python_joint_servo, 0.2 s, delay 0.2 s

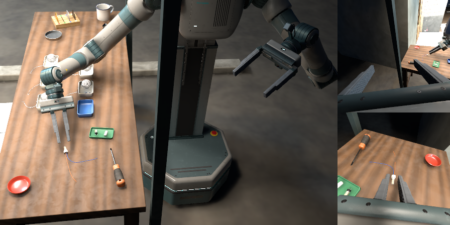R joints -17 36 42 100 -111 68 -39, 469 -639 51, 72 14 -68, 19 -98 0, 26. L joints 53 28 -30 123 -112 73 6, 617 16 419, 44 -80 -41, -88 -48 -1, 128. Torso joints 767. Camera 1546 -446 1148, -73 15 -67, 15 99 6
right.servo_j([-0.305, 0.632, 0.725, 1.748, -1.938, 1.190, -0.677])
right.gripper.move(0.026)
left.servo_j([0.933, 0.491, -0.516, 2.140, -1.952, 1.281, 0.105])
left.gripper.move(0.128)
torso.move(0.767)

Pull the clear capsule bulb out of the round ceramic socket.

right.servo_j([-0.281, 0.612, 0.682, 1.689, -1.951, 1.147, -0.724])
